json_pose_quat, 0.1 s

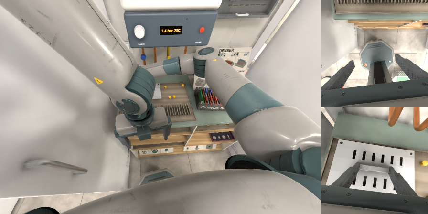R 751 -23 49, 46 -6 -88, -13 -99 0, 90. L 281 -2 232, 0 0 -100, 0 -100 0, 128. Camera 129 -17 634, 59 -13 -80, -22 -97 0
{"right": {"position": [0.751, -0.023, 0.049], "rotation": [0.016, 0.968, -0.063, 0.241], "gripper": 0.090}, "left": {"position": [0.281, -0.002, 0.232], "rotation": [0.001, -1.000, 0.000, 0.001], "gripper": 0.128}}

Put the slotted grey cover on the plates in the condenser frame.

{"right": {"position": [0.740, -0.054, 0.084], "rotation": [0.017, 0.968, -0.068, 0.240], "gripper": 0.079}, "left": {"position": [0.280, -0.002, 0.233], "rotation": [0.001, -1.000, -0.001, 0.001]}}
